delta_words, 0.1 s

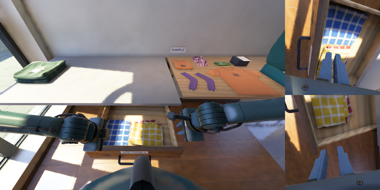R 165 428 259, -10 93 37, 0 -37 93, 21. L -160 457 241, 12 92 38, -1 -39 92, 6. Base. Head 0 41. Camera 1338, 0 66 75, 100 0 0

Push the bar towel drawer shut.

L left 5 down 25 near 15 tipaway 1 close 6 B500500500 E500500
